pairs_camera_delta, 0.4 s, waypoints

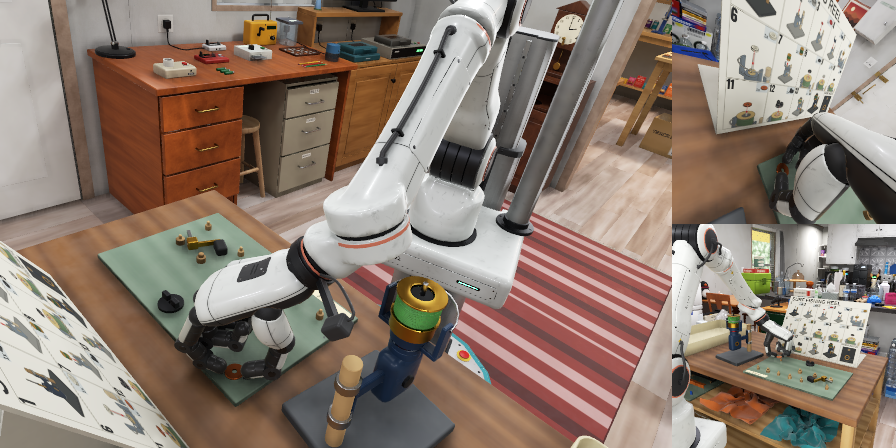R -137 198 617, -15 84 53, -98 -18 0, 6, tips 25 46 155, 26 85 156, 9 61 98, -14 57 88, -30 56 79. Base. Camera 520, 15 -83 -53

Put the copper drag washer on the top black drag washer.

position x=+1 y=-3 z=-1 rotation rx=+0.1 ry=-0.2 rz=-0.4 grip=-6 thumb thumb_x=+0 thumb_y=+6 thumb_z=-2 index index_x=+1 index_y=-5 index_z=-2 middle middle_x=+0 middle_y=+0 middle_z=-6 ring ring_x=+0 ring_y=+1 ring_z=-5 little little_x=+0 little_y=+1 little_z=-4 | base forward=+0 left=+0 turn_left=+0.0
